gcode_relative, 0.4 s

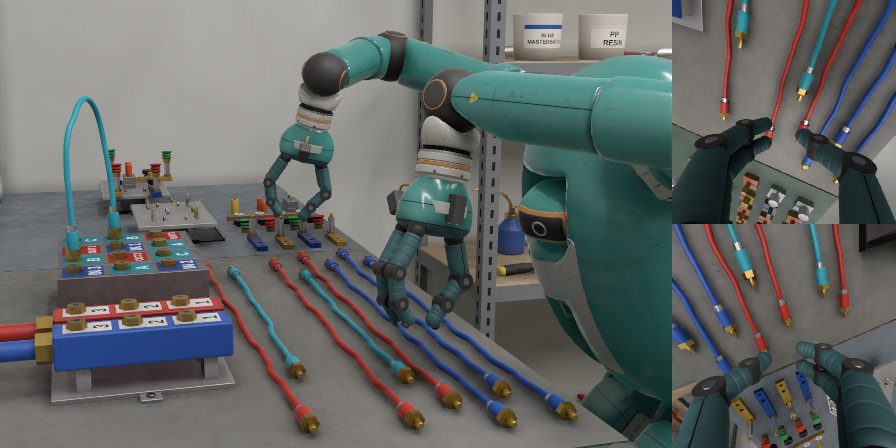R 490 -262 99, 23 -12 -97, 96 -13 24, 26, tips 0 -22 145, 12 21 146, -12 21 146. L 418 333 94, 20 17 -96, -91 -33 -25, 26, tips 0 22 145, 12 -21 146, -12 -21 147. Base. Camera 661 1282 395, -15 -97 -20, -99 16 0

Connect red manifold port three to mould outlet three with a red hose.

T1 G91 G1 X-14.4 Y-7.8 Z-22.7 A-1.4 B8.2 C10.1 S26.1
T2 G91 G1 X-21.3 Y20.1 Z-22.9 A-0.3 B8.3 C-10.0 S25.4
